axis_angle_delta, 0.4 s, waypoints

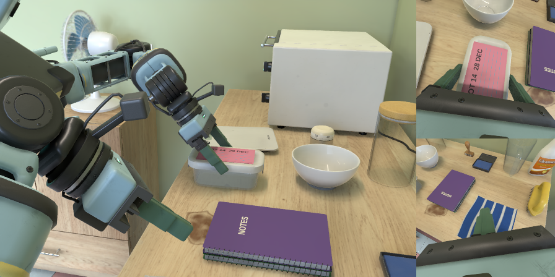R 490 -114 171, 67 30 -67, 54 -83 16, 0. L 476 319 61, 64 2 -77, 3 -100 0, 98. Camera 596 -479 440, -18 91 -38, 98 20 1

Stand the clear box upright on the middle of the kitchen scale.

left position: 0.0 0.1 0.6; rotation: -0.91 -0.40 0.12 0.1; gripper: 9.5
